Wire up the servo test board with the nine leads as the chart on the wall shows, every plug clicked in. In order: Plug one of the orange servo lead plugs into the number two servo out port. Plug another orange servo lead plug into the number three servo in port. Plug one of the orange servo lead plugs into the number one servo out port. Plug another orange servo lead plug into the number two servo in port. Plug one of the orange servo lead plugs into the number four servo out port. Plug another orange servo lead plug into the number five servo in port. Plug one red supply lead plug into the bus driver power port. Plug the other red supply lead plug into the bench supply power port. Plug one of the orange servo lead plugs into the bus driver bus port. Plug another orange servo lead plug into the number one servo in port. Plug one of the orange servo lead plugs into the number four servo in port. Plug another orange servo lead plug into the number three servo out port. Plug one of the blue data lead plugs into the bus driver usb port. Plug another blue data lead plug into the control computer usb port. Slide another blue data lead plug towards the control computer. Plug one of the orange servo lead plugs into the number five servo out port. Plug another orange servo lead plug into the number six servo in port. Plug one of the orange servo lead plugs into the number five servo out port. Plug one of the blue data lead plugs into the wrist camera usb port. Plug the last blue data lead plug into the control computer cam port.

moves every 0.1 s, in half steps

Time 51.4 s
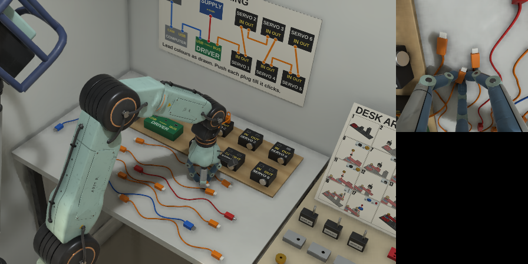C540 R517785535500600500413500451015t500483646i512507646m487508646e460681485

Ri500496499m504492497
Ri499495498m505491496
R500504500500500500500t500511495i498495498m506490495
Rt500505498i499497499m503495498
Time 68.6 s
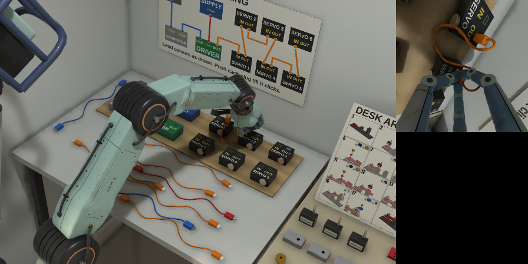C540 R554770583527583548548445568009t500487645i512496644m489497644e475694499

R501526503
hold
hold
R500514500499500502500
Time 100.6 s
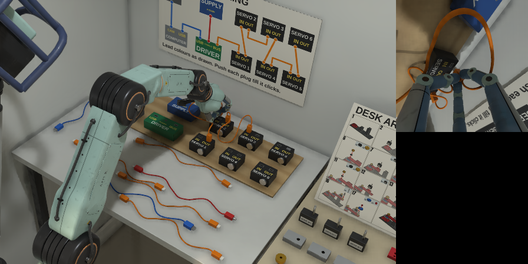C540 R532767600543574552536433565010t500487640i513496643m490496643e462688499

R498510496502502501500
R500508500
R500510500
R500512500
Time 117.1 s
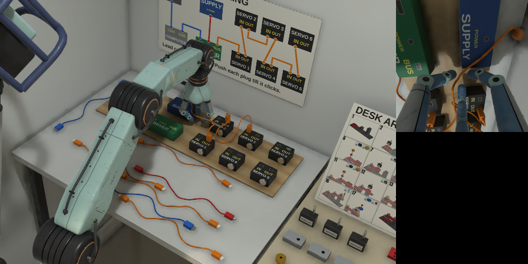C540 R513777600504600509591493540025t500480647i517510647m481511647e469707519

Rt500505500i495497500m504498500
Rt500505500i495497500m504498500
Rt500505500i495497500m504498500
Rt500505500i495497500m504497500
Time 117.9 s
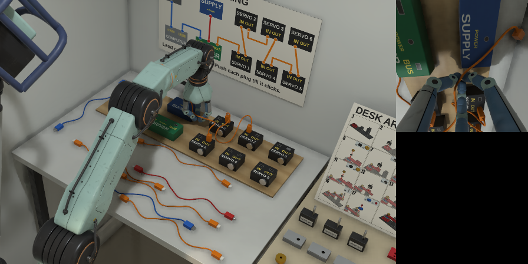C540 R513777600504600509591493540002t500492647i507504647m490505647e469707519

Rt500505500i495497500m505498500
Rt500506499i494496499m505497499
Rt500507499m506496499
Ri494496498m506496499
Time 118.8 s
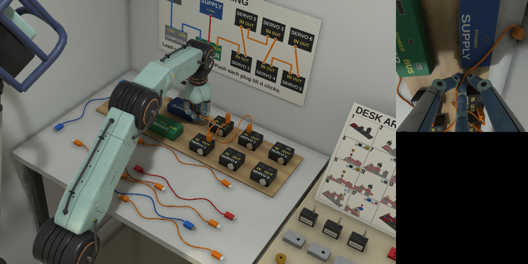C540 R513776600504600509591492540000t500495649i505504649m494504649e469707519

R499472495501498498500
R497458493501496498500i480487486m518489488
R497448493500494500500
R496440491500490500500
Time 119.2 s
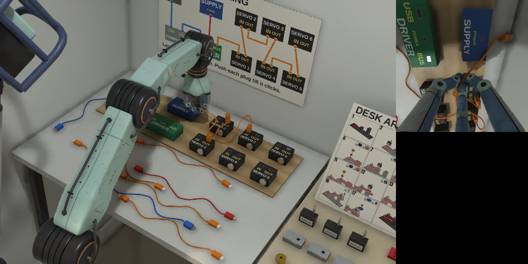C540 R512766598505599510590491544000t500495649i505504650m494504649e468704517

R494438487498484499500
R492436483498480499500
R486438477499476497500
R479448469499472497500
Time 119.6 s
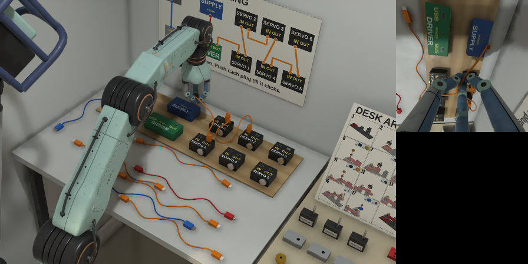C540 R510753594505599510581490558000t500495649i505504650m494504649e466700513

R472458462498468496500
R464470455497466498500
R458484451497464498500
R457496448497464498500
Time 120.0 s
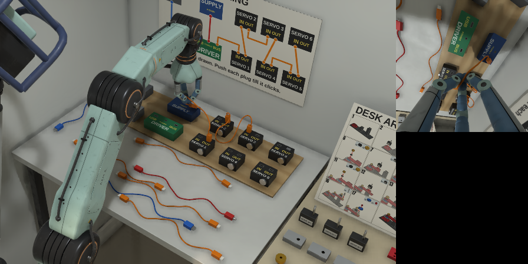C540 R502748584505599510563489577000t500495649i505504650m494504649e460689503

R460506447498464496500
R461514445499462497500
R465520446498464499500
R470526449497464498500
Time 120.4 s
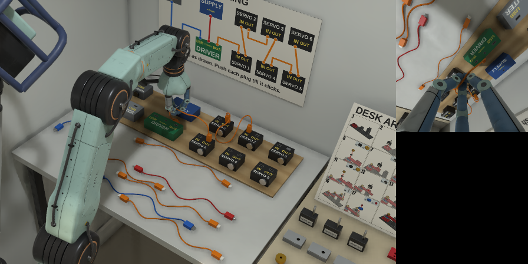C540 R494752572505599510540489591000t500495649i505505650m494504649e454681490

R477530453497466498500
R482532461497470498500
R488530469499476497500
R492526479499480497500
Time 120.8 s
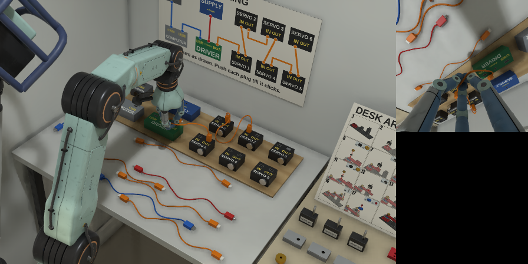C540 R490758565505599510519489598000t500495649i505505650m494504649e451678483

R497518486498488499500
R499508495
hold
hold
hold
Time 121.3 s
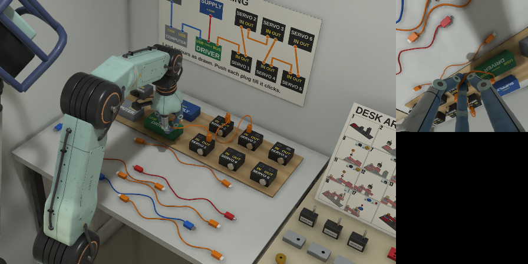C540 R490760563505599509516490598000t500495649i505505650m494504649e450677482

hold
R494496499500498500500
R485492498500494500500
R476488497500490500500
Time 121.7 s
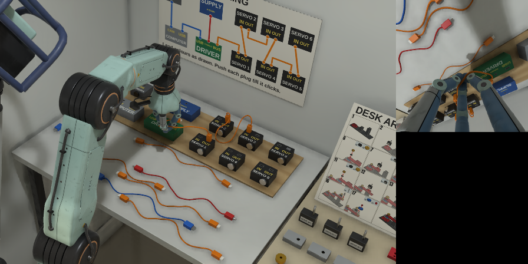C540 R488759563505599509513490599000t500495649i505505650m494504649e450677481

R470486496500488500500
R464488494500486500500
R458490493498482499500
R456494495498482499500
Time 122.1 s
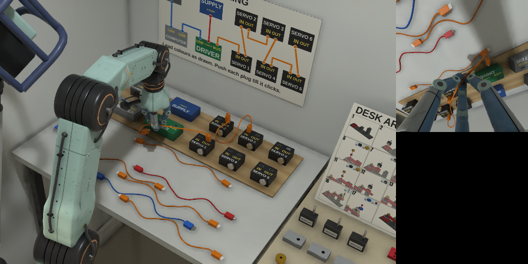C540 R480757562505599509501491600000t500495649i505505650m493505649e448676478

R456498495500482500500
R456502495500484500500
R462504493500486500500
R470508496500488500500
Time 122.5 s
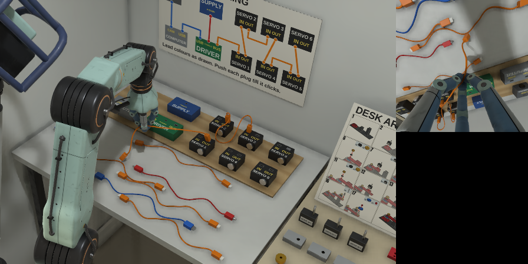C540 R472758561504599510490491599000t500495649i505505649m493505649e446675475

R478508498500490500500
R487504499
hold
hold
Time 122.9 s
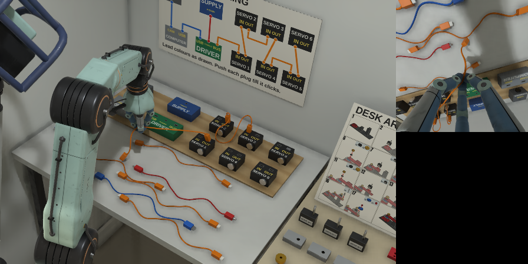C540 R470759561504599510486491599000t500495649i505505649m493505649e446675474

hold
hold
R502498504
R508496510500504500500
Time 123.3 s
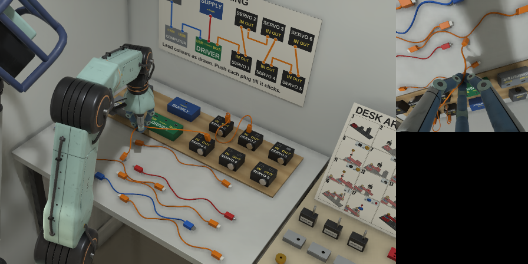C540 R470758561504599510487491599000t500496648i505505650m493504649e446675474

R515494518500508500500
R518494525499510502500
R523498528501510503500
R528506527502512501500
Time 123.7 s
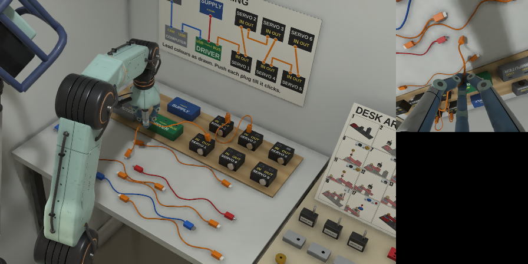C540 R474758567503599510494491599000t500496648i505505650m493504649e448676479

R536518517501514498500
R542530504500514500500
R546540493500512500500
R549548485501510498500
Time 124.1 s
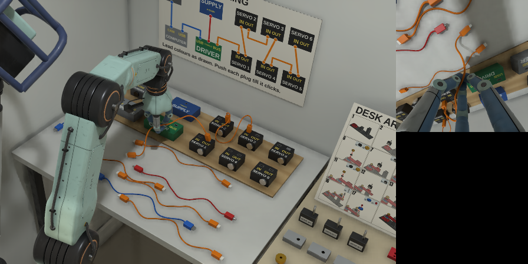C540 R484765567504599509504491599000t500496649i505505650m493504649e450678484

R546550481501508498500
R541548483500506500500
R533540485
R525530490
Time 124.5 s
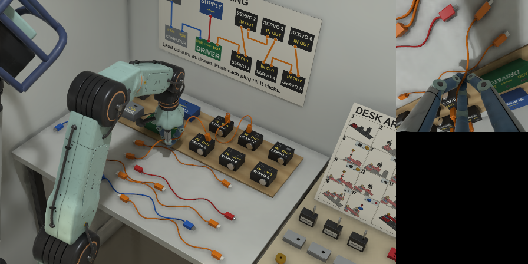C540 R492774564504599509507490599000t500495649i505505650m493504649e453679487

R516520493
R509512496499500497500
R505506499
hold
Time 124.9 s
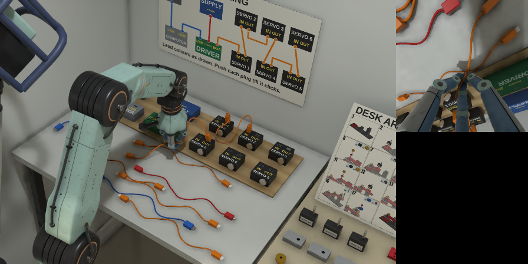C540 R494777563505599509507491599000t500496649i505505650m493504649e454680487

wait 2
Rt500512492i484488488m515491489
Rt500499496i497496493m503497494
Rt500486499i512505497m490505497
Rt500483499i517508498m485508499
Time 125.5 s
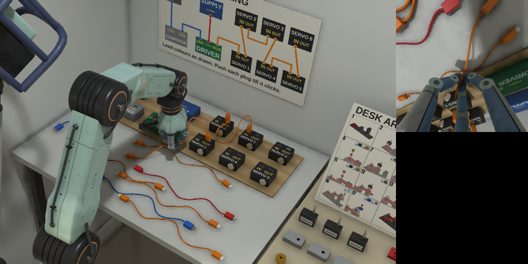C540 R494777563505599509507491599001t500491646i507504646m492504646e454680487

Rt500484500i515508500
Rt500491500m490506501
hold
Rm499501500
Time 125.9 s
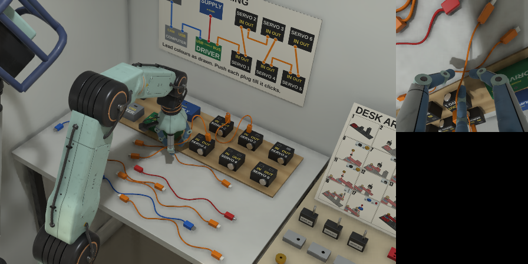C540 R494777563505599509507491599033t500476647i521512646m478512646e454680487

hold
hold
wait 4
R500498500
R500494500
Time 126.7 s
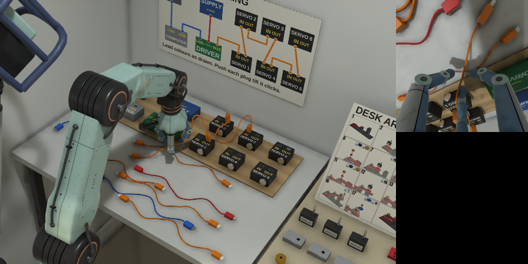C540 R494777563505599509507491599034t500475647i522512647m478512646e454680487

R498486499
R494474499
R488460500
R481446500
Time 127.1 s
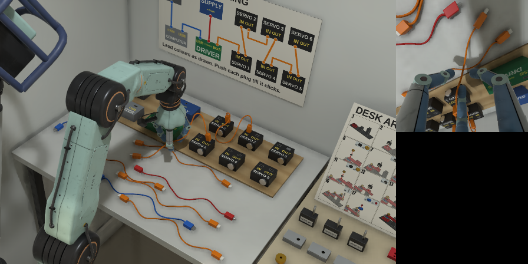C540 R493771563506599509507490599034t500475647i522512647m478512646e452679485

R477438500
R474438500
R481452500
R490476501
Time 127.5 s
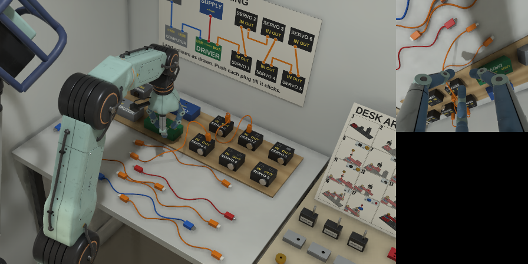C540 R488758563506599509507490599034t500475647i522512647m478512646e449677481

hold
hold
hold
R512476503499508502500t500497500i503502500m497502500
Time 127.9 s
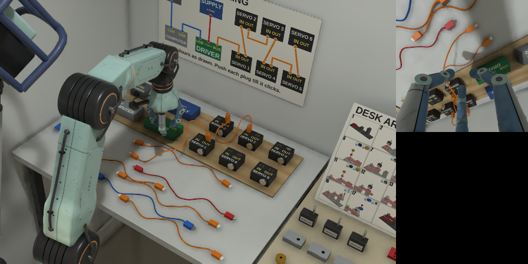C540 R487758563505599509507491599034t500475647i522512647m478512646e449677481

R529454506496516502500
R553458513496524502500
R572474520495528504500
R581494524495530504500
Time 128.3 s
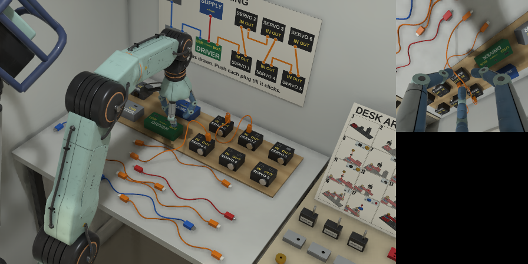C540 R498749565504600506523494597040t500472647i524514647m476514646e454680487

R583508525495530504500
R581520524495532504500
R577530524496532502500
R566538522496530502500
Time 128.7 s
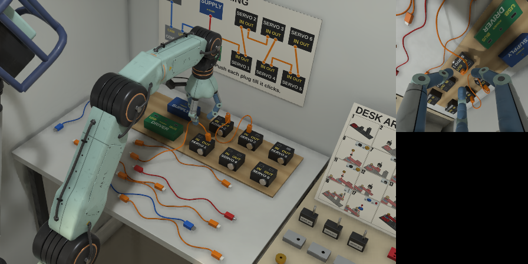C540 R515753570501600501546498589040t500472647i525514647m475514646e464689499

R553544516496524502500
R534540509499514502500
R514530504500506500500
R503514502
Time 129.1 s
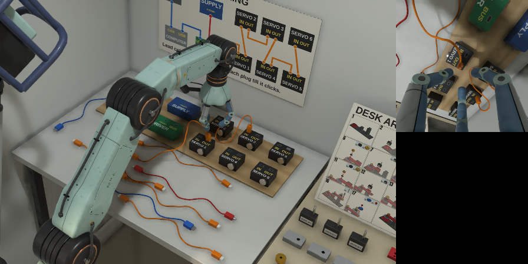C540 R523761573499600500556501583040t500472647i525514647m475514646e471695505

hold
R500502500
hold
R498502499t500504500i496498500m504498500
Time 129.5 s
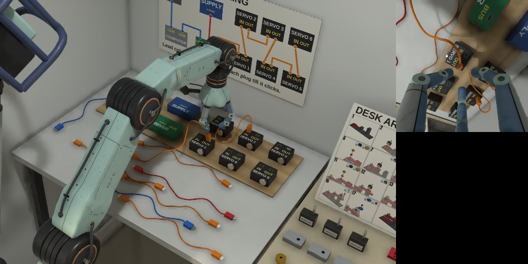C540 R523762573500600500556501583040t500472647i525514647m475514646e471696505

R498516496t500508497i491495497m509495497
R494532494t500503500i497498500m503498500
R496536495t500509497i490494496m510494496
R498532499t500499501i501500501m499500501
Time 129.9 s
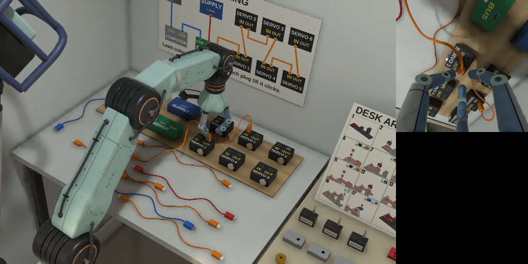C540 R522767572500600500556501583027t500479646i518511645m482511645e470695504

R500526500t500497501i502501501m498501501
R498522499
R500516500i503502501m497502501
R500510500
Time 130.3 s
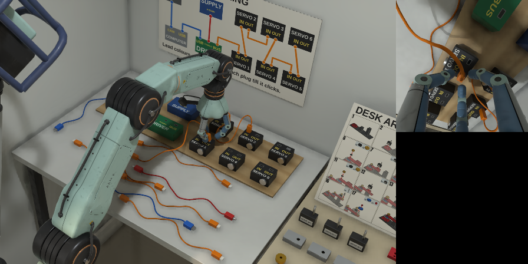C540 R522772572500600500556501583031t500476647i520511646m480511646e470695505

hold
hold
hold
Rt500505500i496498500m504498500
hold
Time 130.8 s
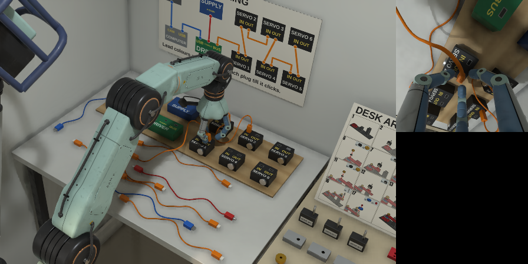C540 R522773572500600500556501583031t500477647i520512646m480512646e470695505

Rt500505500i496498500
Rt500505500i496498500m504498500
Rt500505500i496498500m504498500
Rt500505500i496498500m504498500
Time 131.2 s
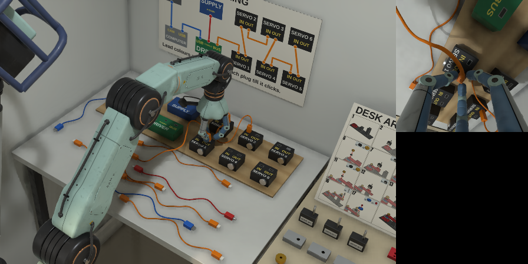C540 R522773572500600500556501583019t500483647i515509646m485509646e470695505

Rt500500499i496497500m504498500
Ri500499500m504498500
Rt500499500i501500500m504497501
Rm504497500
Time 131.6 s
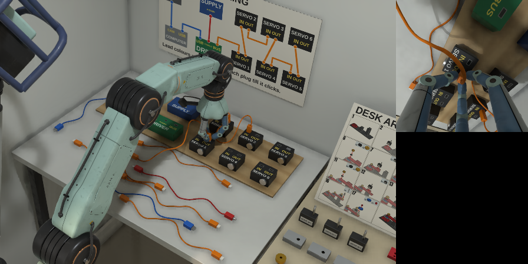C540 R522773572500600500556501583015t500483646i514509647m489507647e470695505

Rm504497500
Rt500503499i495497498m504497498
Rt500506497i490494496m508495495
Ri490494495m508495494
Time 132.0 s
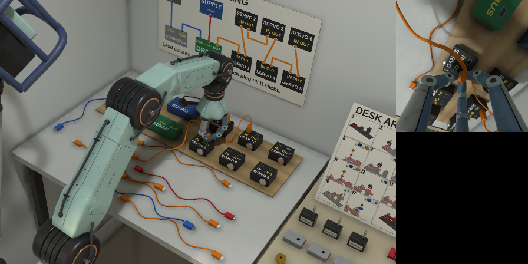C540 R522773572500600500556500583012t500484647i513508647m491505647e470695505

Rt500507497i490494495m509495494
Rt500508496i492493495m510494494
Ri495493496
Rt500508496i496493497
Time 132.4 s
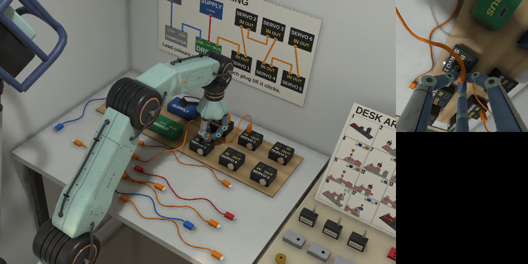C540 R522773572500600500556501583008t500485646i509508645m492505646e471696505

Rt500510495i495492496m510493493
Rt500512494i493490494m513491491
R503500499i492490494
Ri492489494
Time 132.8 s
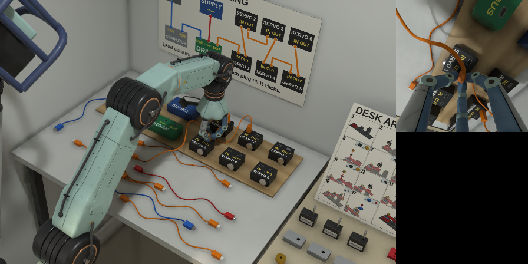C540 R523773572500600500556501583007t500485646i509507645m493504645e471696505

R505500499m512491491
R505502499i493490494
R503506499
R500508500i493489494m510494493
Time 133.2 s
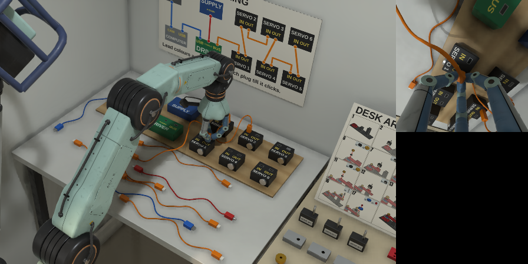C540 R523773572500600500556500583006t500485646i508507644m494502644e471696505

hold
hold
R500504500t500506497i497494497m505497497
R500502500t500501500i499500500m501500500
Rt500498500i502501500m498501500
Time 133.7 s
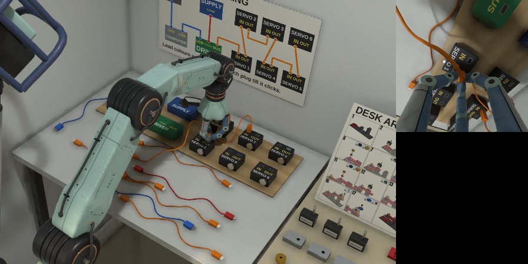C540 R523773572500600500556501583008t500484646i508508645m493503645e471696505

R500500500t500496500i504502500m496502500
R497498501t500493500i508503501m490506501
R495498501t500494500i510503501m490507501
R493498500t500498501i507502502m492506502
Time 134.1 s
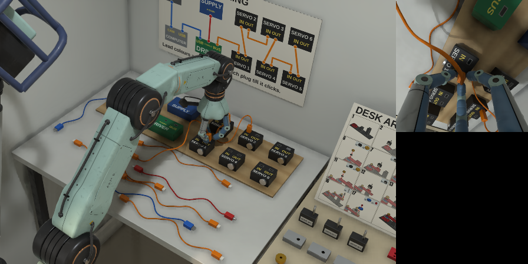C540 R523773572500600500556501583024t500477646i516511645m484508645e471696505

R495498501
Rt500501500
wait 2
R499498502
R499496502
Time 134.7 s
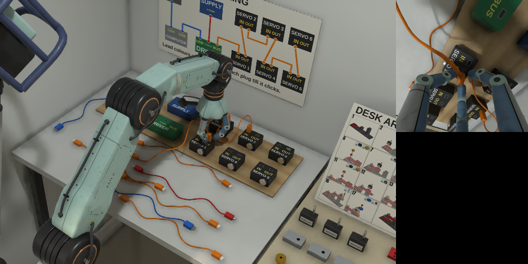C540 R522772572500600500556501583027t500478646i519511647m482510646e470695505

R499496502m499501500
R502498501
hold
hold
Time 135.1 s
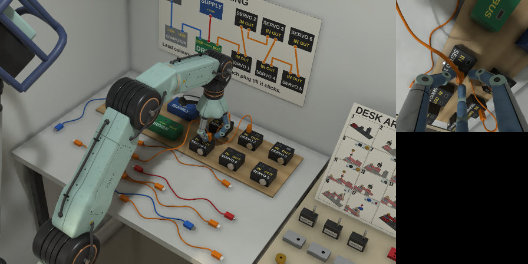C540 R522772572500600500556501583028t500478646i519511647m481511646e470696505

Rt500505500i496497500m504498500
hold
Ri496497500m504498500
Rt500505500i495497500m504498500
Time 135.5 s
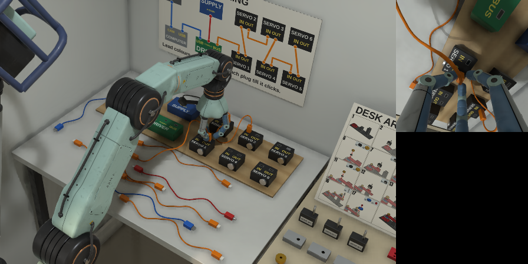C540 R522772572500600500556501583019t500483646i515509647m484509646e470696505

Ri495497500m504498500
Rt500499500i495497500m504498500
R500500500t500498500i499500500m504497500
Ri500500499m504497500
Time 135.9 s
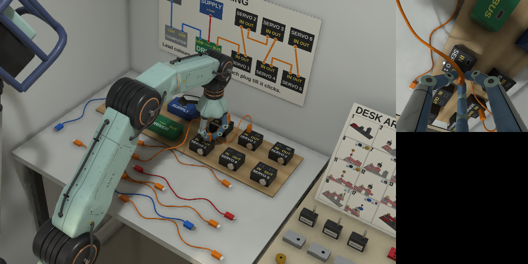C540 R522772572500600500556500583015t500483647i512507648m488507647e470696505

Rt500509497i489493494m509495495
Rt500516492i480488487m517490488
Rt500517492i479488487m518490487
Rt500515492
